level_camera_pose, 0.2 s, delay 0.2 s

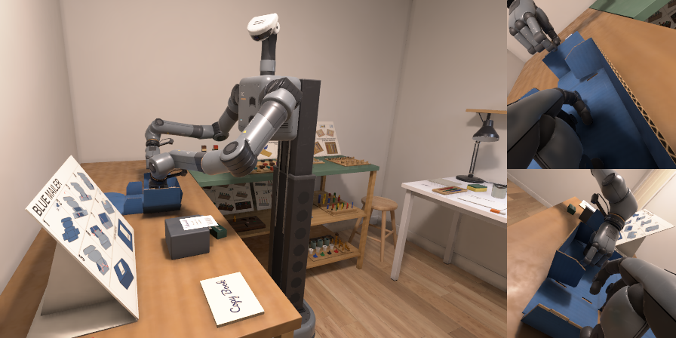R -452 379 1306, 3 99 -16, 25 -16 -95, 27, tips 17 17 107, 27 77 109, 6 44 75, -13 40 66. L -369 450 1108, -1 100 0, 48 1 -88, 28, tips 17 -16 108, 27 -78 109, 6 -44 75, -13 -40 66. Base. Camera 452, 1 25 97, 100 -4 0
R387595577503599484525484405027t500500500i500500500m500500500r500500500 L408612527499600500548501412028t500500500i500500500m500500500r500500500 B500500500

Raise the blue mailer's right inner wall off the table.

R386596577504599483525483405031t499496502i500499500 L408617527501600499549499413038t501505502i501491505r500500499 B500500499
